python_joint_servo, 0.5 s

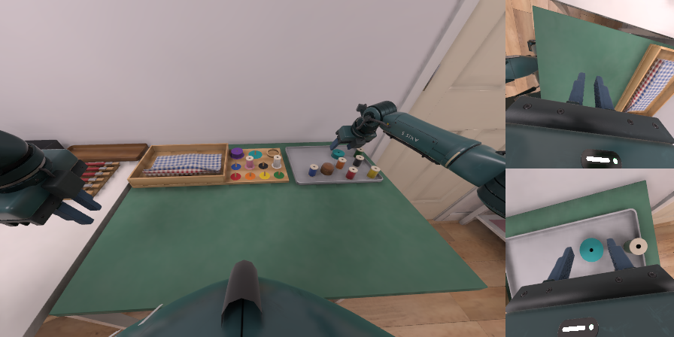R joints 77 49 -75 67 -110 63 18, 661 -383 54, 50 0 -87, 1 -100 1, 60. L joints 98 84 -79 136 -82 98 -37, 317 311 152, 15 0 -99, 99 0 15, 18. Torso joints 281. Base. Camera 113 -4 437, 75 -3 -66, -4 -100 0
right.servo_j([1.338, 0.851, -1.304, 1.166, -1.914, 1.095, 0.318])
right.gripper.move(0.060)
left.servo_j([1.719, 1.471, -1.380, 2.382, -1.432, 1.702, -0.651])
left.gripper.move(0.018)
torso.move(0.281)
base.move(0.000, 0.000, 0.000)

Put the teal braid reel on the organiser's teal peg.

right.servo_j([1.291, 0.841, -1.312, 1.147, -1.927, 1.039, 0.321])
